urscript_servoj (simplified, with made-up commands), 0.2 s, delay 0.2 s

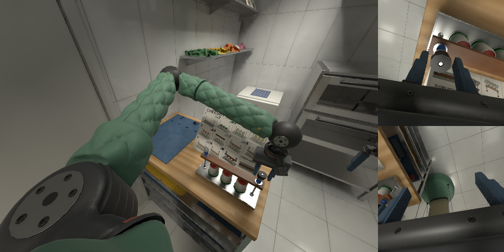R joints 92 53 -81 119 -84 99 -114, 670 -216 1200, 0 0 -100, 0 -100 0, 110. L joints 100 37 -104 129 -88 79 -77, 563 46 1081, 0 1 -100, -20 98 1, 42. Torso joints 765. Base. Head 42 34. Camera 130 58 1542, 61 55 -57, 67 -74 -1
right: servoj([1.6117, 0.9218, -1.4160, 2.0693, -1.4650, 1.7196, -1.9836])
right: rq_move(0)
left: servoj([1.7538, 0.6399, -1.8097, 2.2436, -1.5436, 1.3836, -1.3520])
left: rq_move(157)
set_torso([0.765])
set_base([0.000, 0.000, 0.0000])
set_head([0.7329, 0.5970])

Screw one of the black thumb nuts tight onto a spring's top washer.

left: servoj([1.7657, 0.6389, -1.8237, 2.2446, -1.5418, 1.3713, -0.4512])
set_base([0.000, 0.000, 0.0002])
